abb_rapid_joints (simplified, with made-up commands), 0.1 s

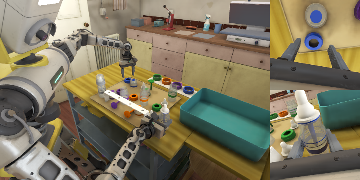R joints 34 16 -68 88 -26 -21 -115, 511 103 53, 71 68 -19, 69 -73 0, 50. L joints 107 89 -124 82 -86 74 -75, 346 575 65, 1 -2 -100, -92 -40 0, 67. Torso joints 403. Base. Camera 337 -503 603, 4 85 -53, 100 -6 -2
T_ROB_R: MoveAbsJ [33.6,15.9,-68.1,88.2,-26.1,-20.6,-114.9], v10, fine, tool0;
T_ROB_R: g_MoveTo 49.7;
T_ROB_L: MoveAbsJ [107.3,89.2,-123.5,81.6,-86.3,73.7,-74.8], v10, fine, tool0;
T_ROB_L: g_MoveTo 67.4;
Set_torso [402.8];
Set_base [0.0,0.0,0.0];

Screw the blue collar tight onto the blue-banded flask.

T_ROB_R: MoveAbsJ [33.8,15.9,-68.3,88.1,-25.9,-20.7,-115.0], v20, fine, tool0;
T_ROB_R: g_MoveTo 40.4;
T_ROB_L: MoveAbsJ [106.0,88.8,-124.1,79.9,-86.2,72.3,-75.1], v150, fine, tool0;
T_ROB_L: g_MoveTo 70.4;
Set_base [0.0,-0.1,0.0];
